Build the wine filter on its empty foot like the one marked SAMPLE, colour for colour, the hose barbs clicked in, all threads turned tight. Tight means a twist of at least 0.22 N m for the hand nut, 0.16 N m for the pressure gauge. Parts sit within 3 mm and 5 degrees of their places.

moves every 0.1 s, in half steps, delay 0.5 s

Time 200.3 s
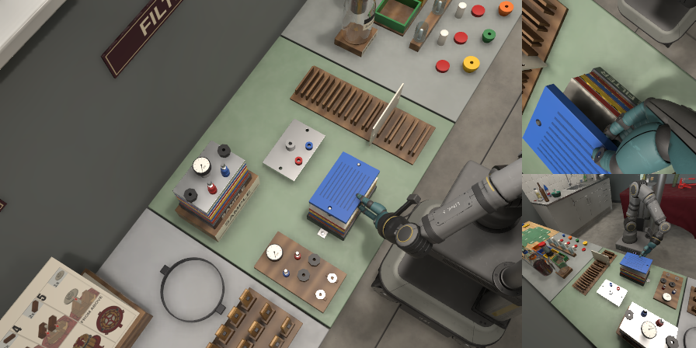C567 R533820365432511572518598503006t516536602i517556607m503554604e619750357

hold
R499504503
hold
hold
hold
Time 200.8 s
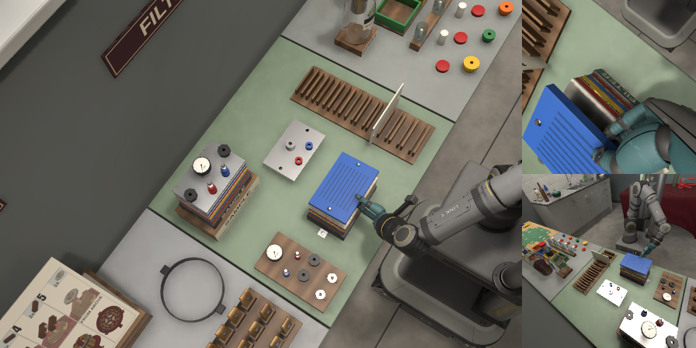C567 R532822366432513572522597504006t516536602i517556607m503554604e619751354

R499502503499500498500t500508497i500494499m500500501
R499504503t501500500i500499500m500499500
Rt500499500i500501500m500501500
R501502502t500499500i500502500m500501500
R506500498m500501500
R511498495
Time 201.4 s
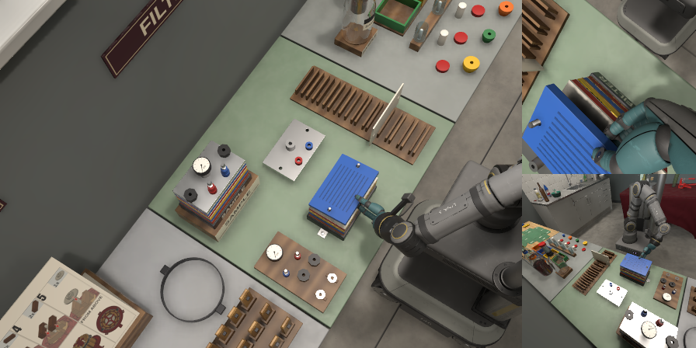C567 R532823366432517571527596502006t516536602i517556607m503554604e618751354

R516500492m500500499
R519500488m500500499
R523500488i500498499
R526496488498502501500
R532486506493510507500
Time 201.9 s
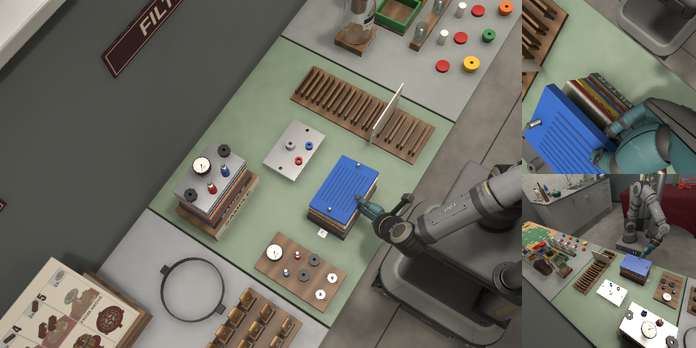C567 R533824365432518571527596501010t516534603i517559607m503556605e618751353

R534476528486520511500t499498500i500501500m500499500
R537474559473538522500t498494501i500499500m500499501e496498644
R538478583463552531500t498493502i500497500m500498501e503512659
R539486591455564538500t498493502m500497501
R539492589451570543500i501497499
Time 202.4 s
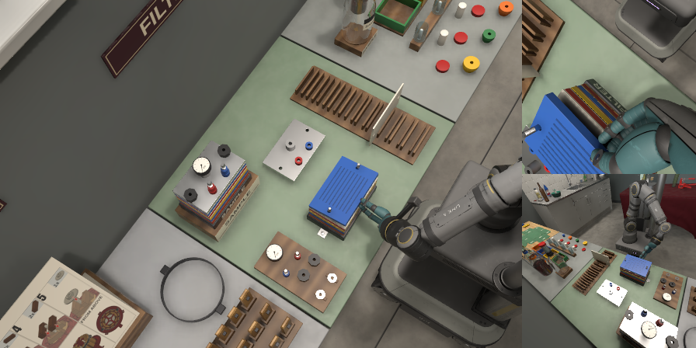C567 R536823363432518571527596501010t516535603i517558606m503557604e619750357

R537496581450574544500
R533498574450574544500t499498500
R529500569450574544500
R526502567450572544500
R522502562450572544500e570538548
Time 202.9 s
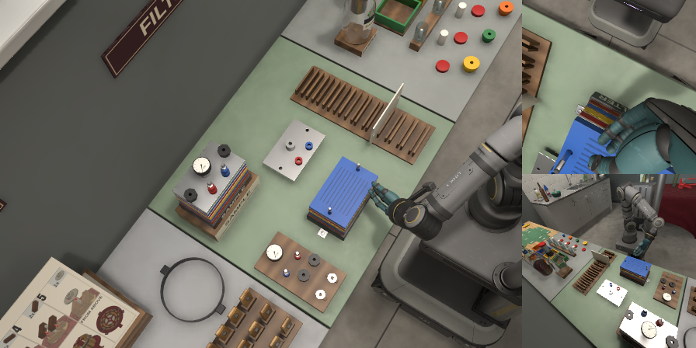C567 R544820374449524583510597478014t514528604i517555606m503555605e619750383

R517500560448572542500e573536537
R513498558448574542500
R510498557448574542500
R509496558450574544500
R504496559450572544500
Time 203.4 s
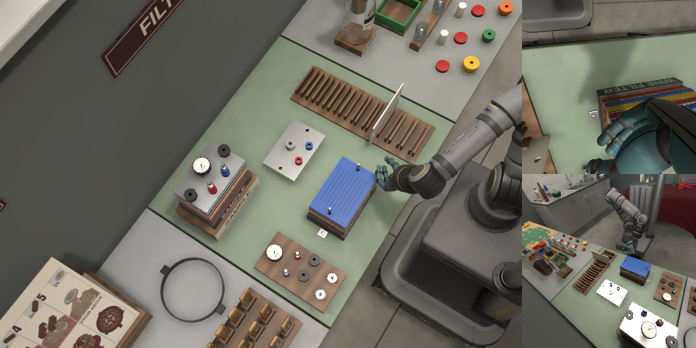C567 R552820389483545588464580452016t513525605i518554605m503554605e630758403

R502494560450572544500
R502492563450572544500
R499490567450572544500
R500488571450572544500
R499488574450572544500
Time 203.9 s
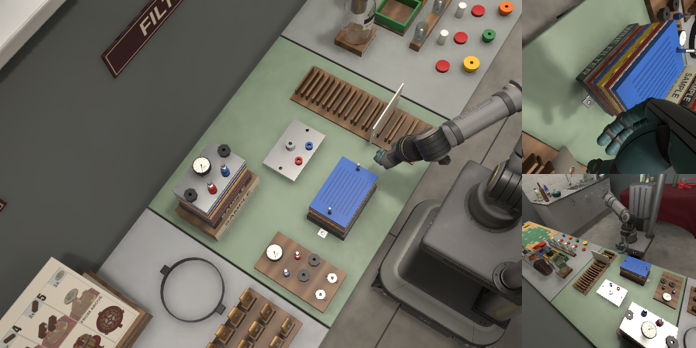C567 R555821400507573568421546459016t513525605i518554605m503554605e644765409

R501488577450572544500
R502488579451570543500
R506488581452566540500
R512494580460556535500
R520500577468546527500
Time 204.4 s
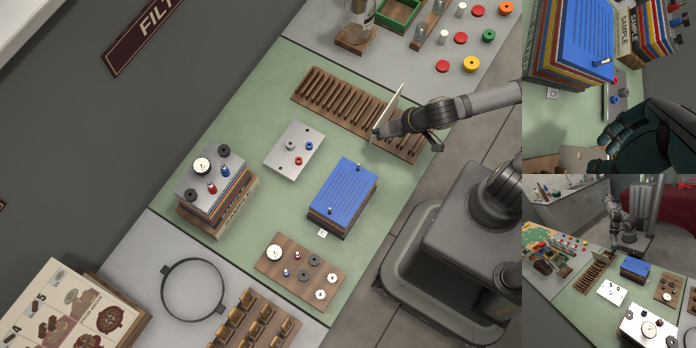C567 R556820411507594533401509496016t513525605i518554605m503554605e656772409

R524508568480530517500
R526514557489516509500
R521518541
R513518525498502501500
R506514513
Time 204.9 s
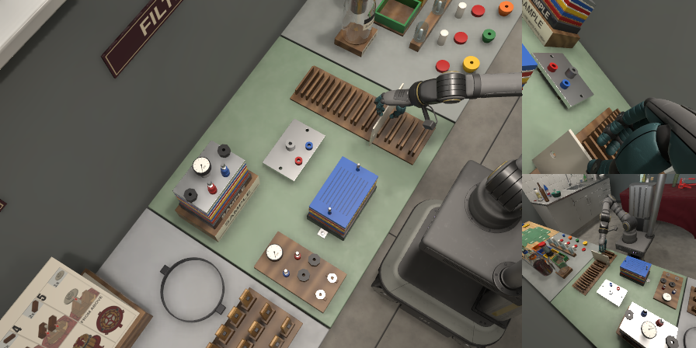C567 R556818426487599500410488542016t513525605i518554605m503554605e664776407

hold
hold
R500500500
hold
hold
